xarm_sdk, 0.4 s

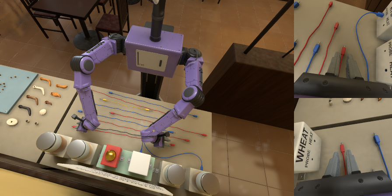R 567 -405 52, 3 -71 -71, -100 -4 0, 21. L 541 223 52, -8 71 -70, 99 11 0, 21. Base. Camera 745 72 993, -47 -6 -88, -21 98 5
right.set_servo_cartesian([567.3, -405.1, 52.2, -179.8, -45.0, -87.9])
right.set_gripper_position(190)
left.set_servo_cartesian([541.0, 223.2, 52.2, 179.8, -45.2, 96.7])
left.set_gripper_position(189)
base.move(0.0, 0.0, 0.0)

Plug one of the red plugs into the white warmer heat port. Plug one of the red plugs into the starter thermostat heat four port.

right.set_servo_cartesian([568.2, -410.9, 50.2, -179.7, -45.0, -88.0])
left.set_servo_cartesian([540.2, 228.0, 49.2, 179.7, -45.2, 95.8])
base.move(0.1, 0.0, 0.0)
